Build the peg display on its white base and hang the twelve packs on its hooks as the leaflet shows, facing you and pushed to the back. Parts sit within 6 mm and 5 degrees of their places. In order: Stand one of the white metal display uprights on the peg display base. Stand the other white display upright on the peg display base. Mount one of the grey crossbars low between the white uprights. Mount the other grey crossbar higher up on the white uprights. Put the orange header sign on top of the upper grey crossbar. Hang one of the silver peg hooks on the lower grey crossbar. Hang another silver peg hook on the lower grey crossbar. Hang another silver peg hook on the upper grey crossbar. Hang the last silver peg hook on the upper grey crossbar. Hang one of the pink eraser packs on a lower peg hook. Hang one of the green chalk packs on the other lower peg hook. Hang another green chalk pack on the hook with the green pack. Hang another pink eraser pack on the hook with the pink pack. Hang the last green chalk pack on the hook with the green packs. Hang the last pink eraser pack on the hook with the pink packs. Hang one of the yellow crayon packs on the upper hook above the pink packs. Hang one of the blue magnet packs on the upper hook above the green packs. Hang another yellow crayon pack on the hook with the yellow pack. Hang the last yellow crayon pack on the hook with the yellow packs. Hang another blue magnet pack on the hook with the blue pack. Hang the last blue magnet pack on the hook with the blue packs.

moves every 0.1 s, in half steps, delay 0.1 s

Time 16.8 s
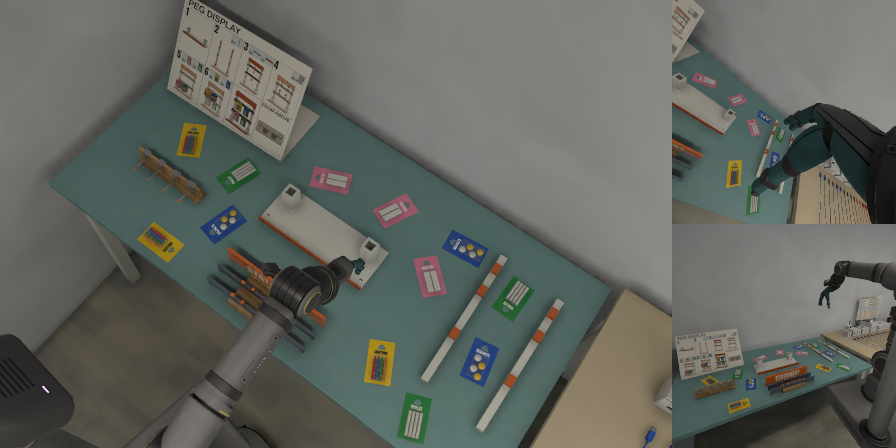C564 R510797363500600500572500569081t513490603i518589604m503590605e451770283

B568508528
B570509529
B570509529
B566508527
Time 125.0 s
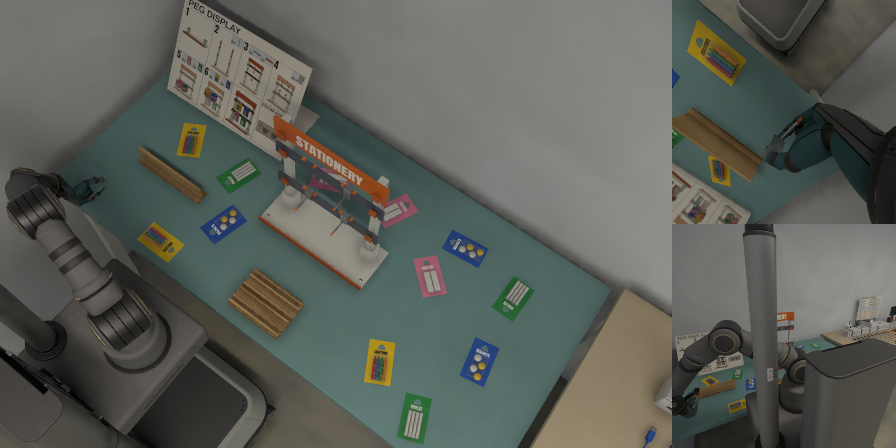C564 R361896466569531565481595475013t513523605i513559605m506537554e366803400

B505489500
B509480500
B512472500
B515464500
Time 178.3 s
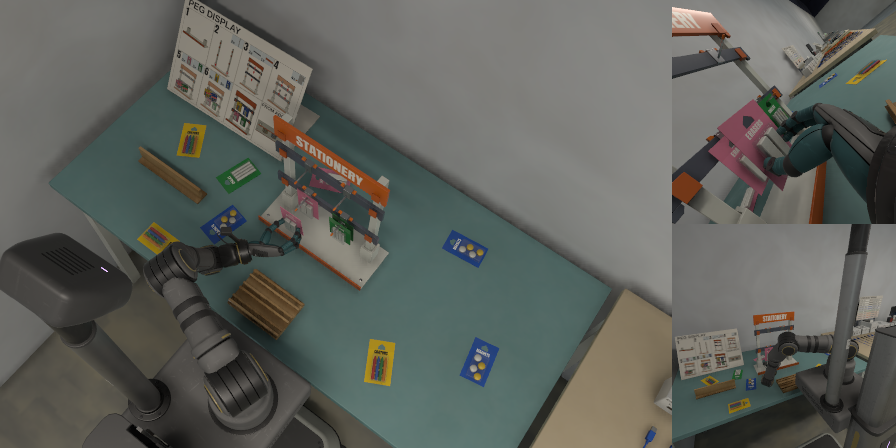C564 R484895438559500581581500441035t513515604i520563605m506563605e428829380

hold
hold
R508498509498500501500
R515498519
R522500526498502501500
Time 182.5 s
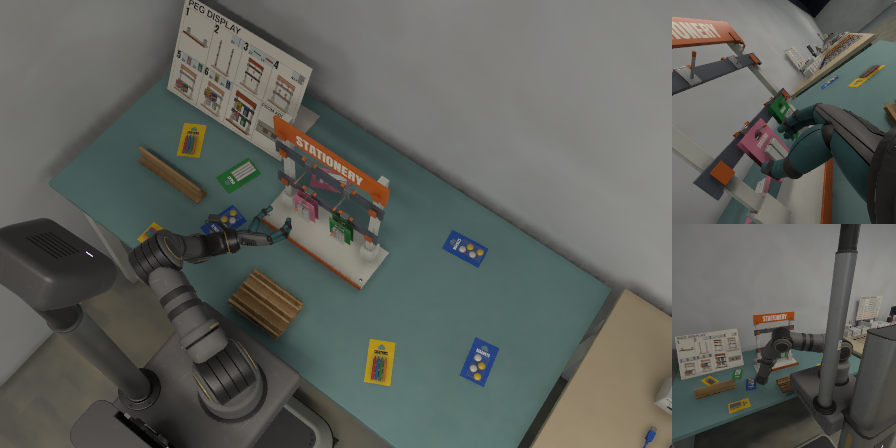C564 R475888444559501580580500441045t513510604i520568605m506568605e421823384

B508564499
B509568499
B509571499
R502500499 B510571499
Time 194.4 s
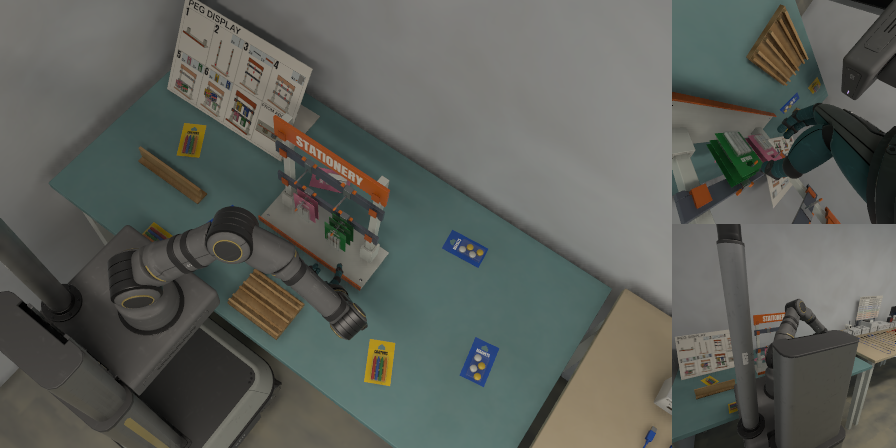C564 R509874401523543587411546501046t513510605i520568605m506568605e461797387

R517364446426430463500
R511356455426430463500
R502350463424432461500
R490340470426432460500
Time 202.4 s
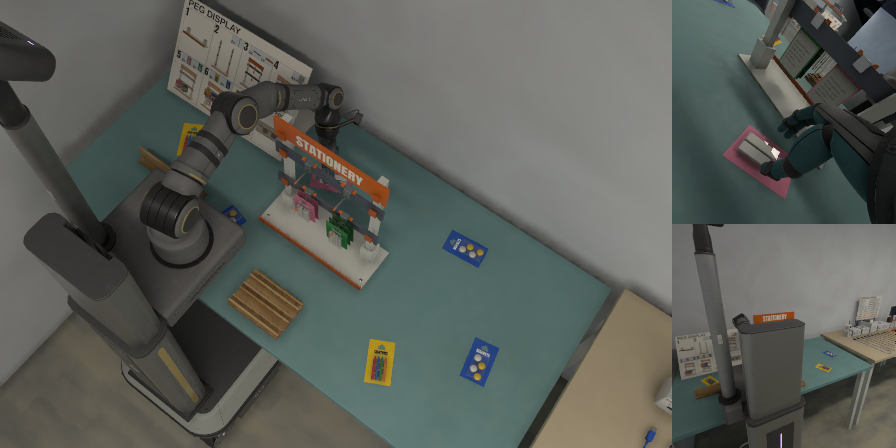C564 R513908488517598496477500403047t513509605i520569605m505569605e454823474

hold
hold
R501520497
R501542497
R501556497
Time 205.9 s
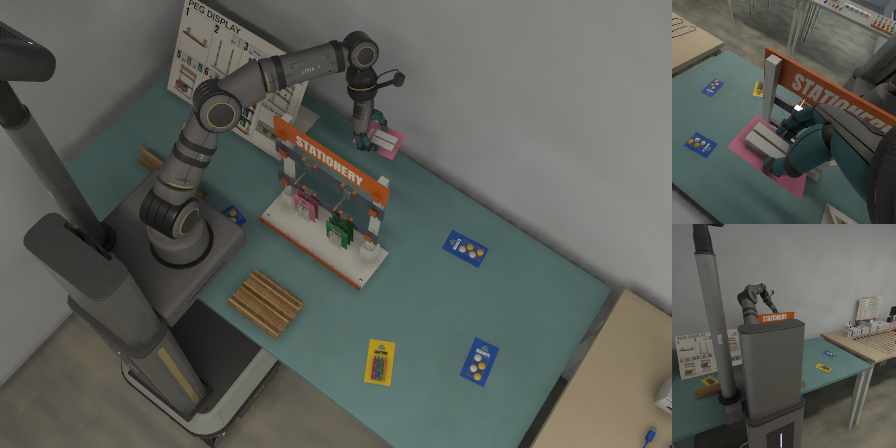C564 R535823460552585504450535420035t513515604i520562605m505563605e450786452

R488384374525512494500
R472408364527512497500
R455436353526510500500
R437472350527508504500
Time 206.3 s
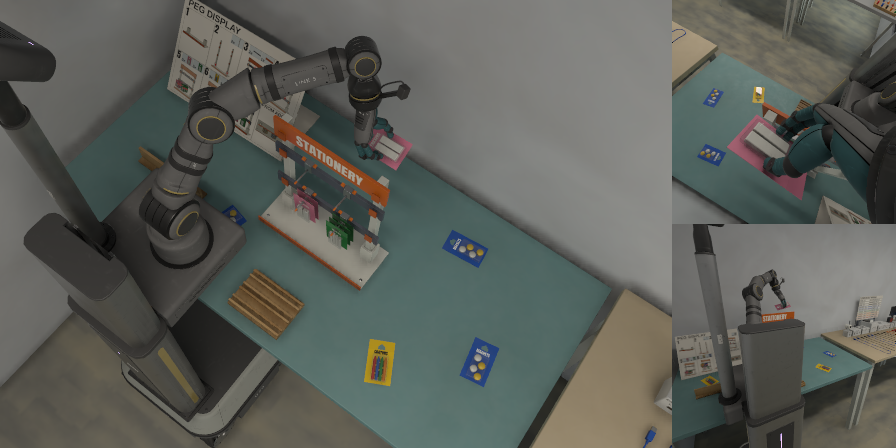C564 R535803442556582512447547429035t513515604i520562605m505563605e448779441

R425508353524506508500
R414542365522504512500
R410570377517504515500
R405590392515502516500
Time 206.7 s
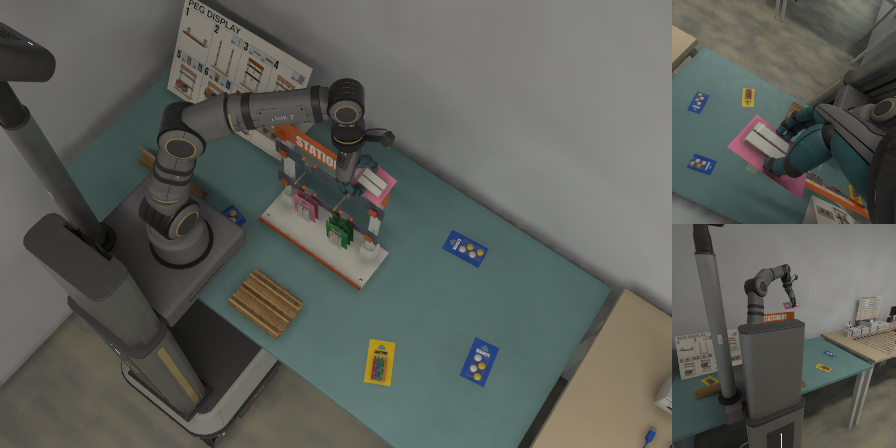C564 R524801418554581521442554439035t513515604i520562605m505563605e437771426

R405604404514502517500
R406614420512502519500
R410622434511502517500
R421632458512516519500
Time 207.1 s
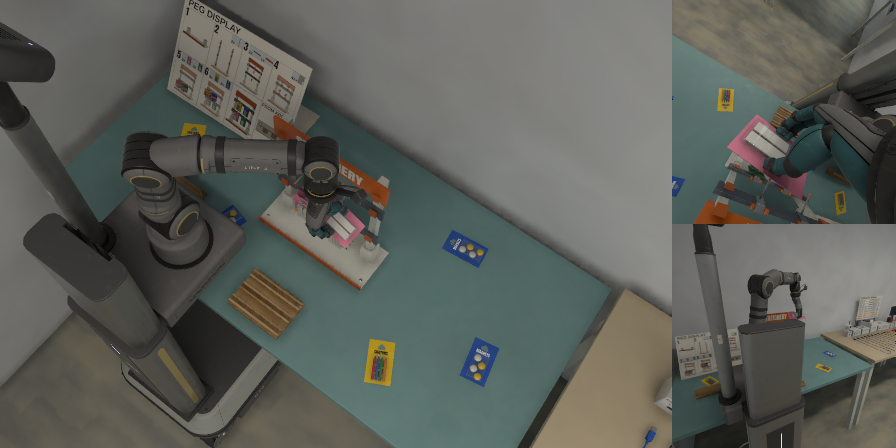C564 R511814404549583527438554444035t513515604i520562605m505563605e424769409

R440646484516540525500
R458654508522560531500
R471656526528572532500
R477650534534572528500
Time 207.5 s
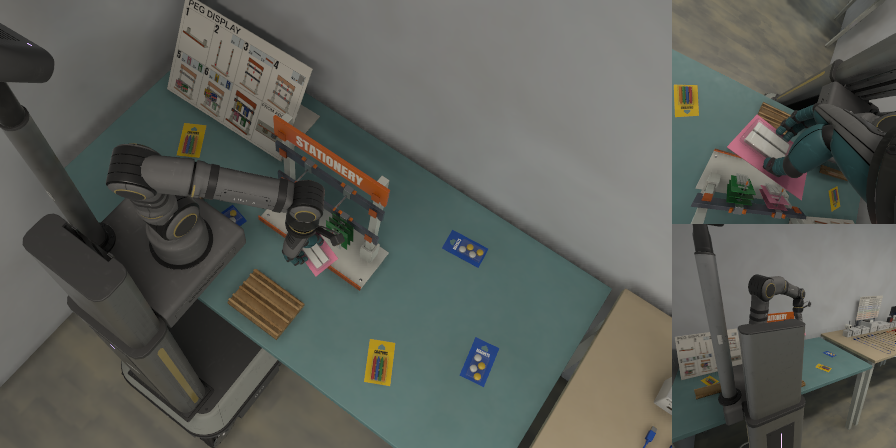C564 R498839397542587528423550460035t513515604i520562605m505563605e421770407

R477648541545570521500
R472644549556566517500
R468638558569560511500
R464628566580550503500
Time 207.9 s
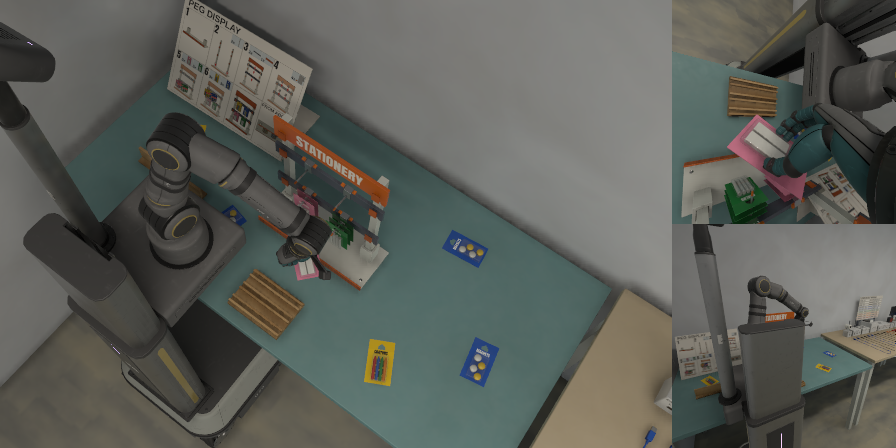C564 R493863403540586532409542502035t513515604i521562605m505563605e439771423

R462614574588540496500
R461598580594532492500
R462584586598524487500
R468568587599516484500
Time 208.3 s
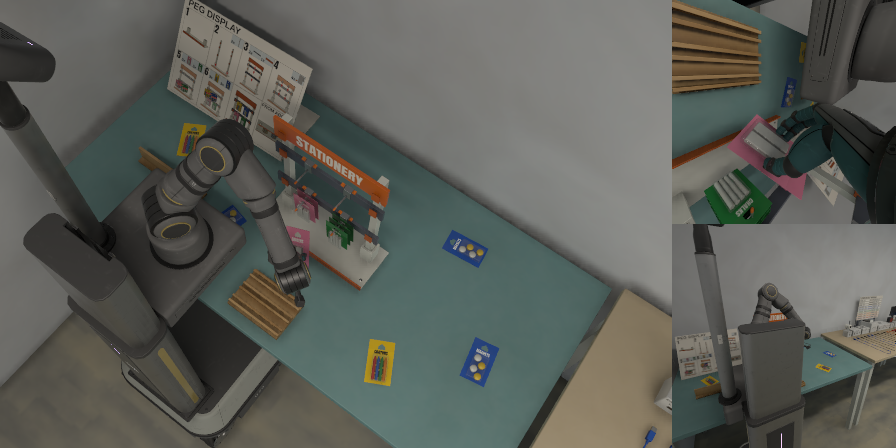C564 R487882415549567555414530541035t513515604i521562605m505563605e460781424

R474552586594510483500
R485538581583506485500
R497526573571504488500e554606439
R508516561553502490500e531578452
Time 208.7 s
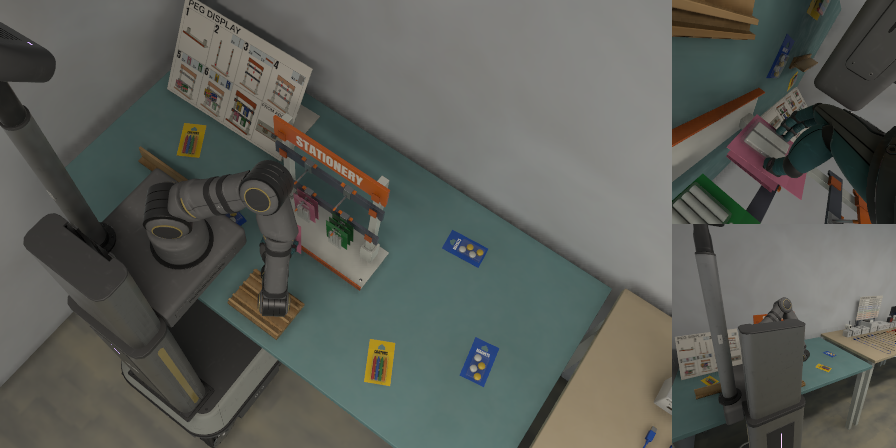C564 R483891429558530576419510558035t513515604i521562605m505563605e478800412

R513510546e513542465
R513504532e503514482
R509502518504500500500
hold
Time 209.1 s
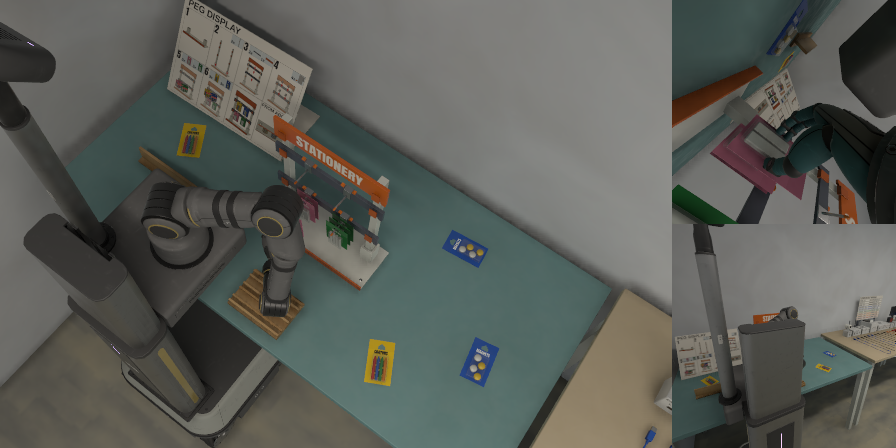C564 R484893437559509580420500560035t513515604i521562605m505563605e481810406

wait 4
R501500502
hold
hold
R505502511
R511504521502498499500
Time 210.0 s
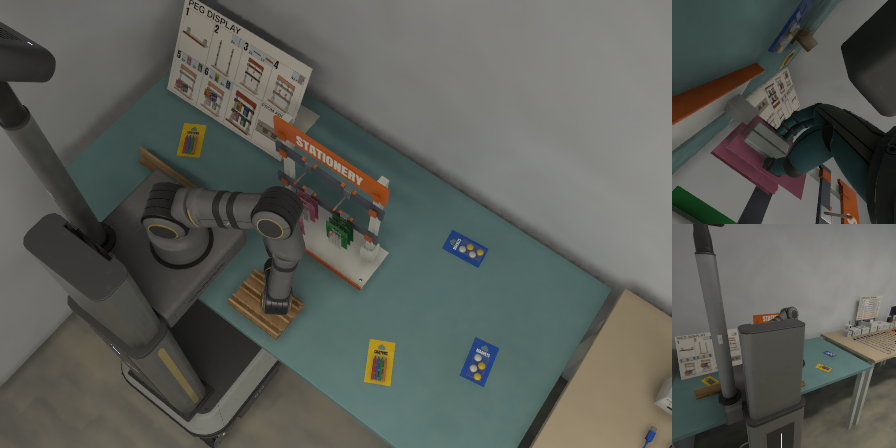C564 R485893438559509580420499560035t513515604i521562605m505563605e481810405

R517506530
R521506532
R520508528
R517510522
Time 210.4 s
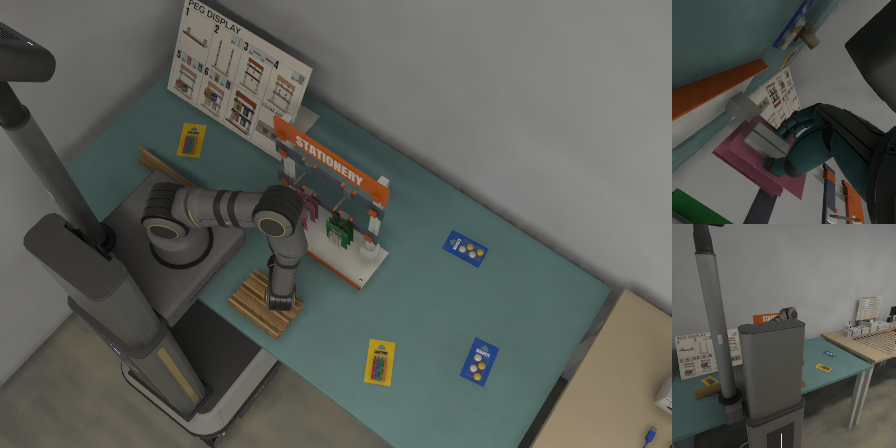C564 R487894442559508581419499559035t513515604i521562605m505563605e482811407

hold
hold
hold
R501500502
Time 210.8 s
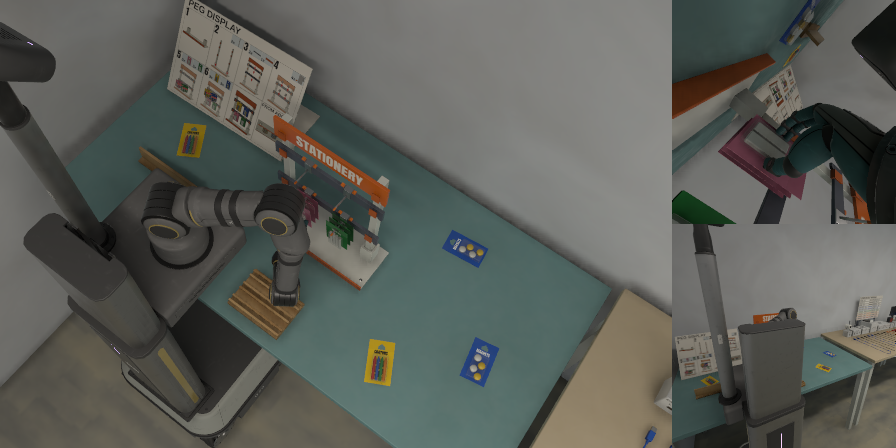C564 R489895444559508581419499559035t513515604i521562605m505563605e483812408

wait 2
Rt501506499i499497499m500497499
R500502500t501500500i500499500m500499500
Rt500499500i500501500m500501500
R499502498t500499500i500502500m500502500
R489496486t500498500i500503500m500503500
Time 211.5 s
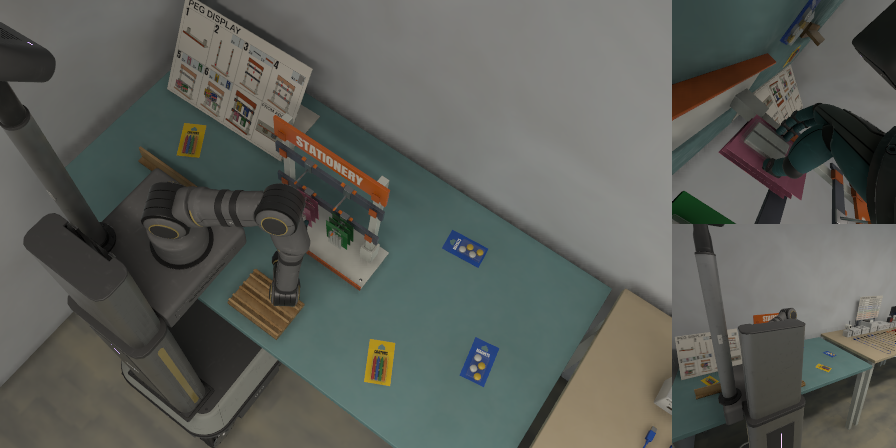C564 R489895444559508581419499559038t513513604i520563605m505563605e483812408

R478492469501498497500t500501500i500501500m500501500
R469484458498490482500t500496500i500504500m500504500
R467476457495478463500i500504500m500504500
R469460463494466439500
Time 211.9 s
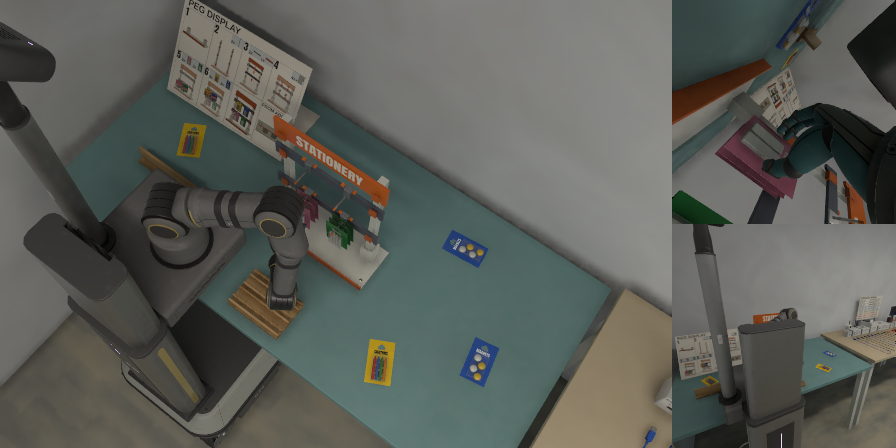C564 R486894441558507581419501558041t513512604i520566605m505566605e482812406

R469444470494456423500
R470432476496450412500
R471424481499446410500
R472422487504442410500
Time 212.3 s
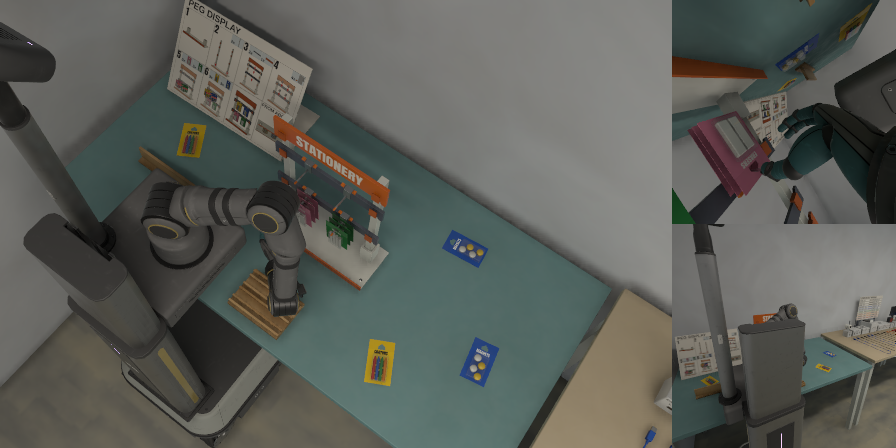C564 R481886435540492591415534540048t513509604i520569605m505569605e479804406

R471420492505440411500
R470420498508438412500
R468420502510438413500
R467420504514436415500
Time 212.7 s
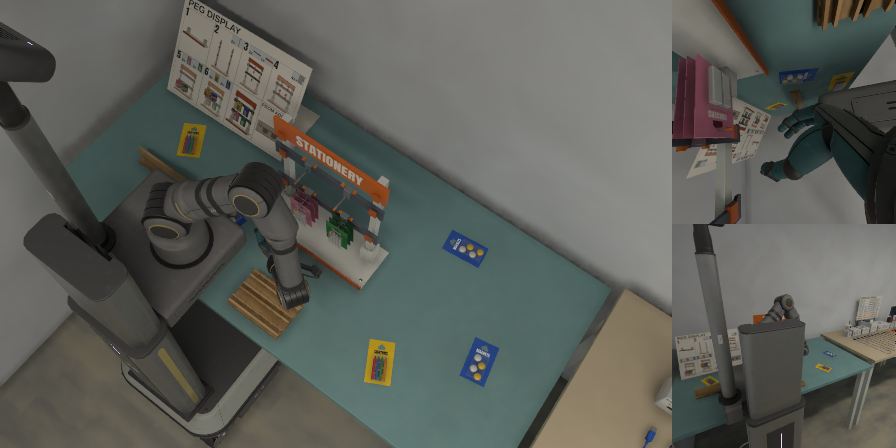C564 R475873434502480598432572516048t513509604i520569605m505569605e470791409

R465422508516434418500
R464424514520430420500
R459428517522428424500
R457430523524426426500
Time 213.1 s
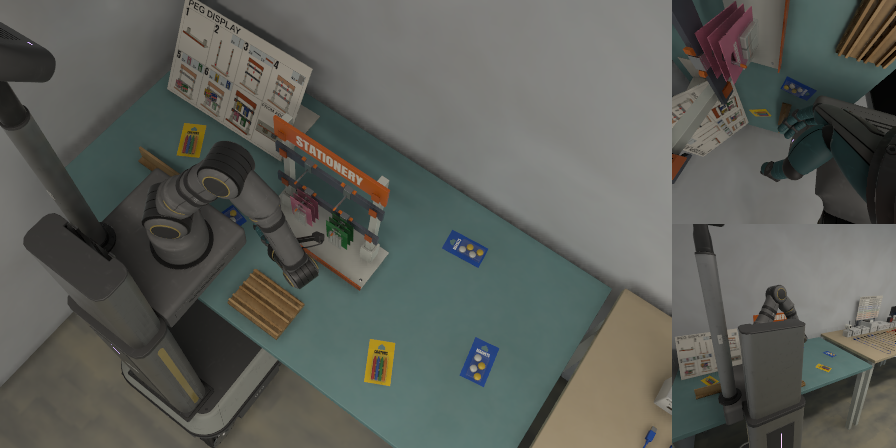C564 R468861434458481589468595505048t513509604i520569605m505569605e457779413

R454432525524424430500
R455436529526422433500
R452440533528420437500
R453444537530418440500
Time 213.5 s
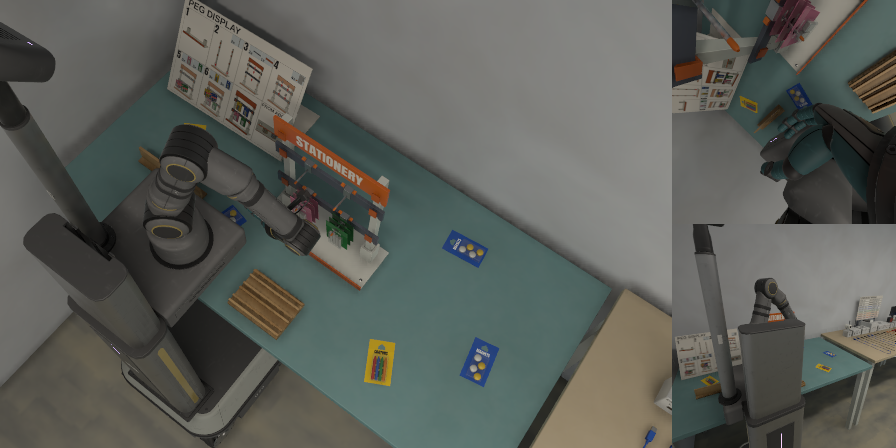C564 R460851437421496562504599512048t513509604i520569605m505569605e440771416

R449450542530416443500
R446454546530412447500
R444460550533412451500
R445468554534410457500
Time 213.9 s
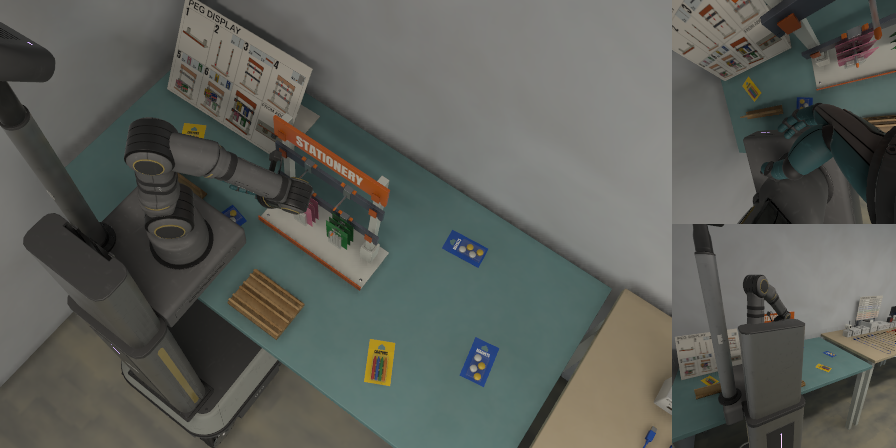C564 R451843442404518522525590535048t513509604i520569605m505569605e424769417

R442474558535408461500
R443482563535406466500
R442490568534406468500
R442500576538404473500
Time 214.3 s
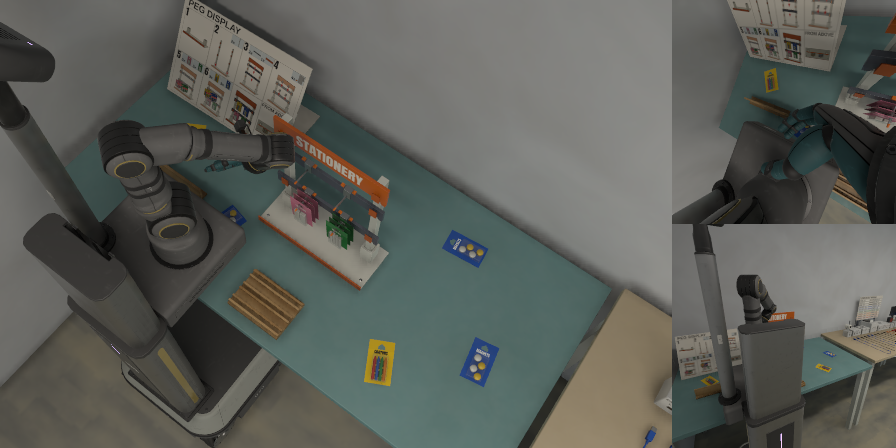C564 R442839449411540479520576562048t513509604i520569605m505569605e413769416

R440508581538404478500
R439520587540404484500
R441530593540404489500
R441546600542404492500
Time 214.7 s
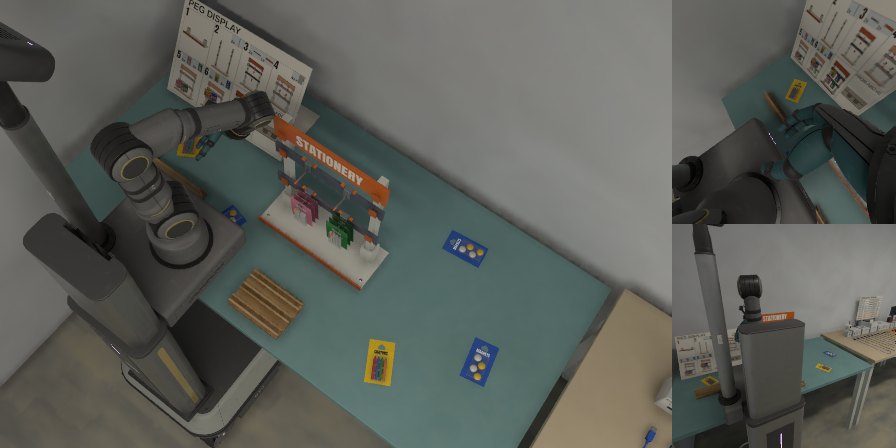C564 R433840460438559448491560579048t513509604i520569605m505569605e413769415

R442558606544404498500
R442574613546406501500
R445588618548408508500
R449602621547412510500
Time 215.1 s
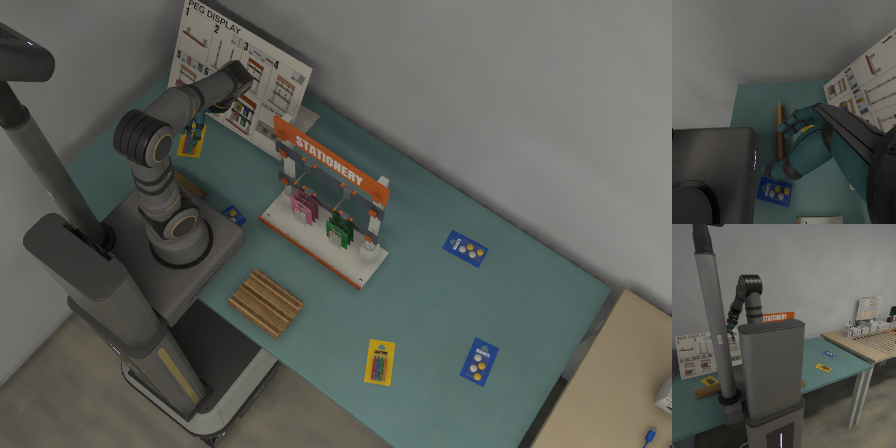C564 R426847474467572438455546577048t513509604i520569605m505569605e423769424

R452612618546418513500
R457622615546428516500e589570628
R460630609546436516500
R467636600544442517500
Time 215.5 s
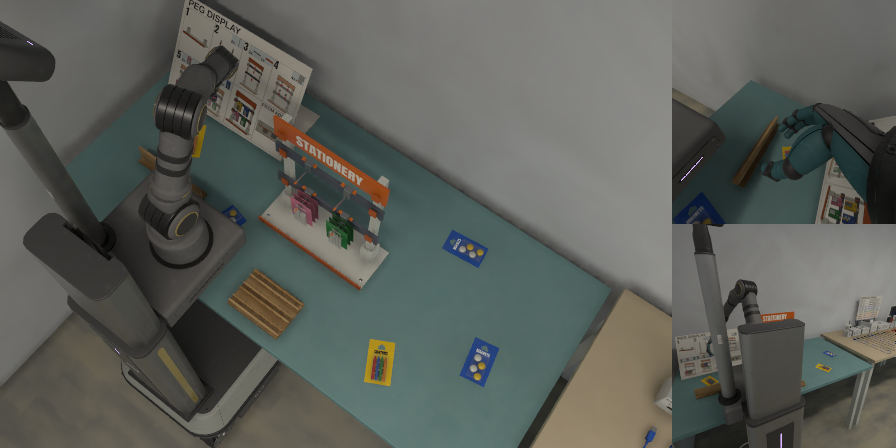C564 R417866495493586450417523551048t513509604i520569605m505569605e437776443

R473642591541448516500
R480640577537456514500
R487634561531462511500
R494618542526470507500
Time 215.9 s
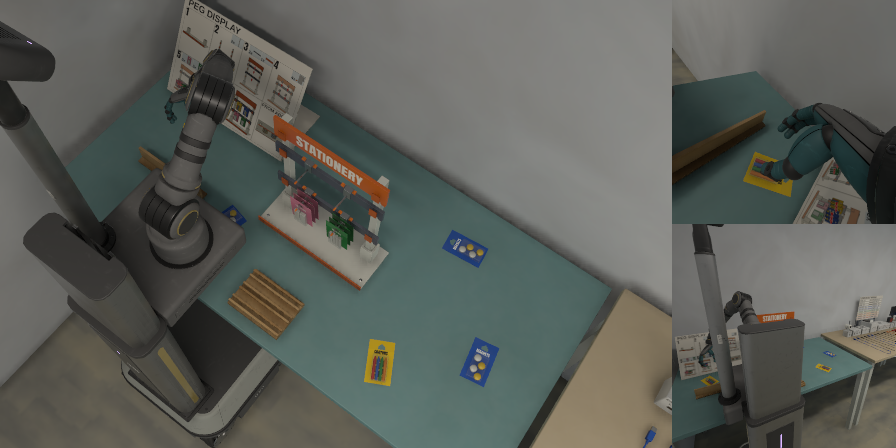C564 R413884509497594467405508529048t513509604i520569605m505569605e447792461

R497602525519478504500
R501576513515484502500
R502554506510490501500
R501530502
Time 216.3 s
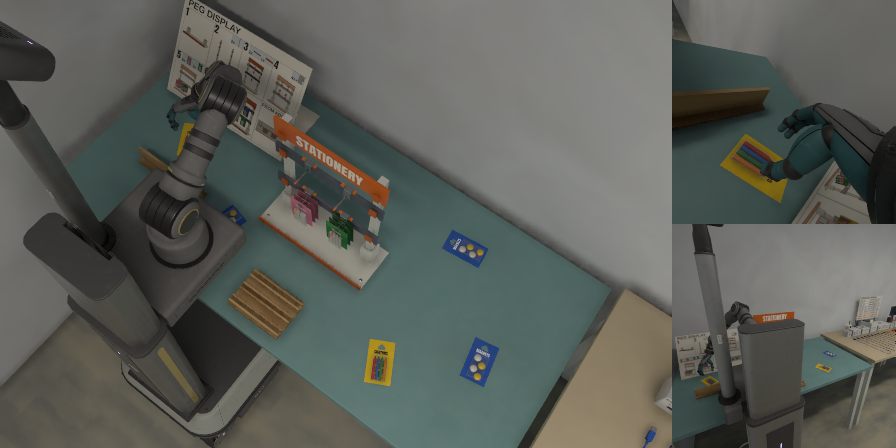C564 R411904517498598480401500513048t513509604i520569605m505569605e450806470

hold
hold
hold
hold
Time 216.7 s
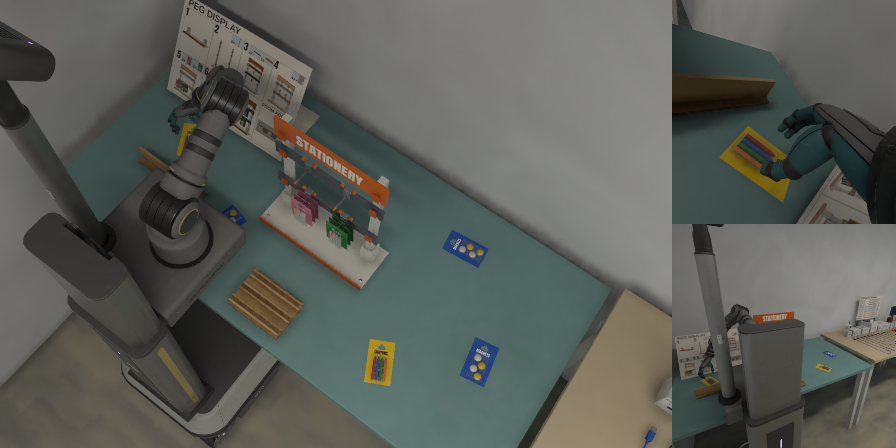C564 R411908517498598482400500510048t513509604i520569605m505569605e451808471

hold
hold
R503498498
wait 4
R502510499
R502524499
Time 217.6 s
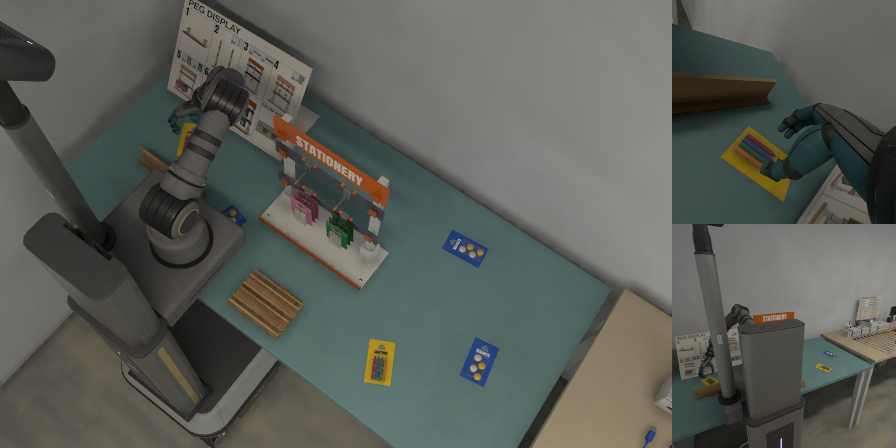C564 R411908517498598482401500510048t513509604i520569605m505569605e451808471

R502538499
R502546499
R502542499
R502536499t500504500i500497500m500497500
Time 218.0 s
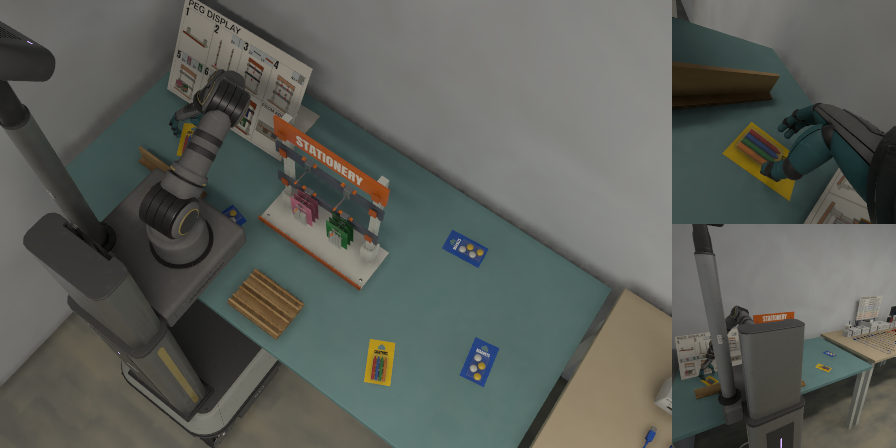C564 R411913517498598482401500510048t513509604i520569605m505569605e451812472

R502524499t500506500i500495500m500495500
Rt500506500i500495500m500495500
Rt500505500i500495500m500495500
Rt500504500i500495500m500495500
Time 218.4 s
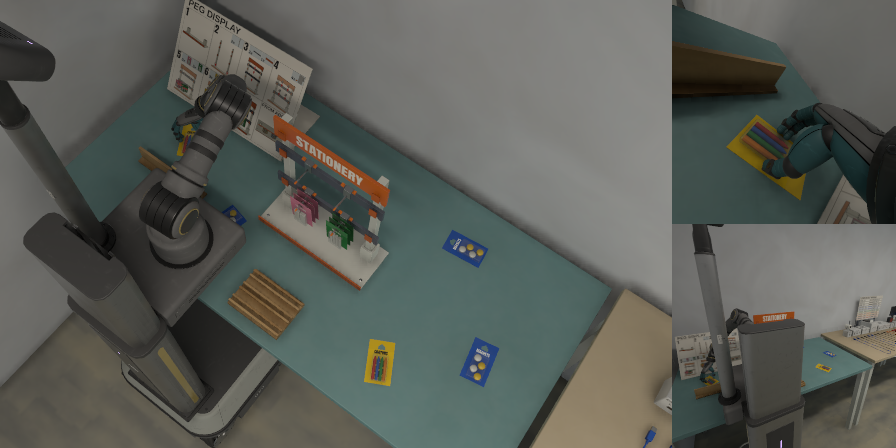C564 R411918517498598482400500510039t513513604i520565605m505565605e451815474

R503500501t500501500i499500500m500499500
Rt500506499i499498500m500498499
Rt501511499i499497500m500496499
Rt501512498i499495499
R500490500t501513498i500493499m500493498
R500474500t500512498
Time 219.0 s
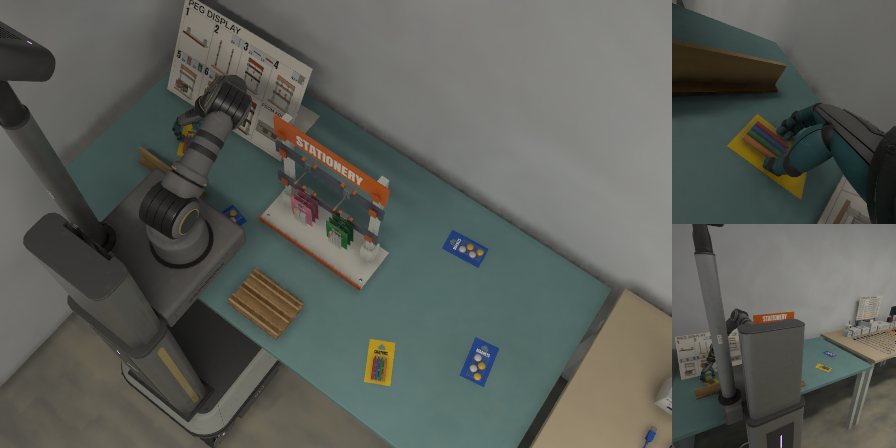C564 R412918517498598482401500510036t513516604i520564605m505564605e451815474

R500446500
R502418499
R501394497
R501382497
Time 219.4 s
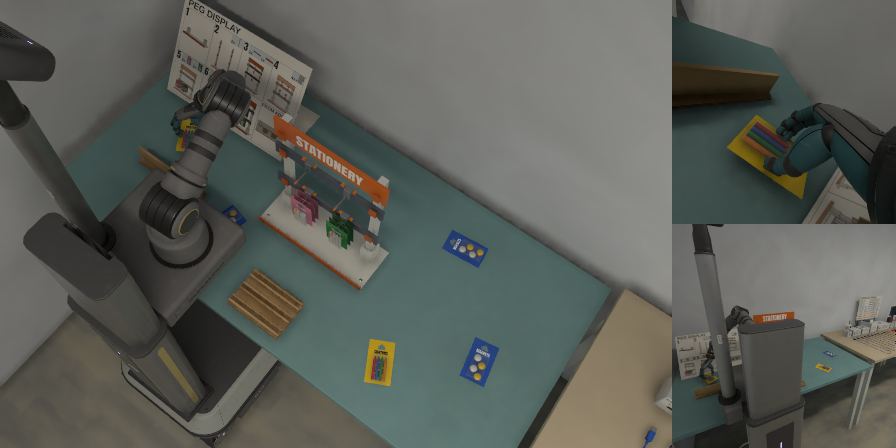C564 R411910517498598483401500510035t513516604i520563605m506563605e451811472

R501386497
R502402499
R501430497
R502460499
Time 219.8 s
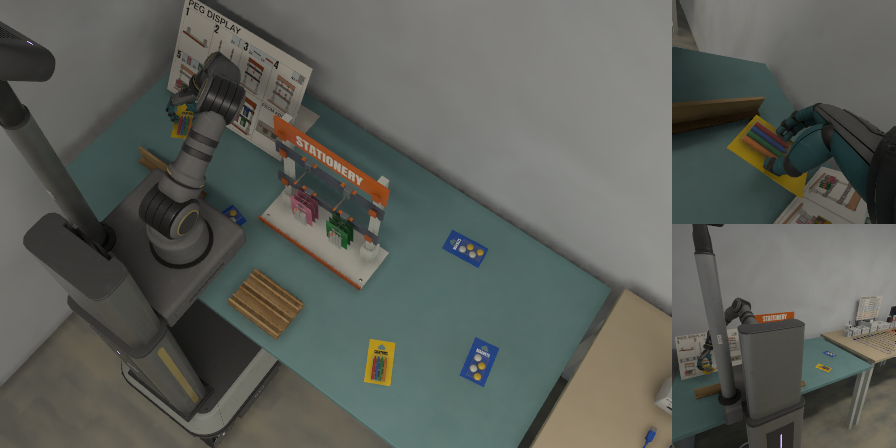C564 R411893517498598483401500510035t512516604i520563605m506563605e450799466

R502482499
hold
hold
hold
